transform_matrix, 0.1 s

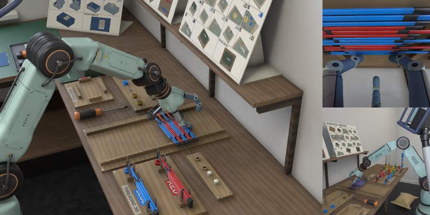R 635 125 40, 60 1 -80, 38 88 29, 66, tips 0 -41 147, 35 21 147, -36 21 146. Base. Camera 73 -1149 952, 29 80 -53, 93 -36 -4
matrix: -0.709 0.376 0.597 0.635 0.477 0.879 0.013 0.125 -0.520 0.295 -0.802 0.040; gripper: 0.066; thumb: 0.000 -0.041 0.147; index: 0.035 0.021 0.147; middle: -0.036 0.021 0.146
base: 0.000 0.000 0.000

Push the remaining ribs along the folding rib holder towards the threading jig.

matrix: -0.711 0.379 0.592 0.617 0.478 0.879 0.012 0.125 -0.515 0.291 -0.806 0.040; gripper: 0.067; index: 0.035 0.020 0.147
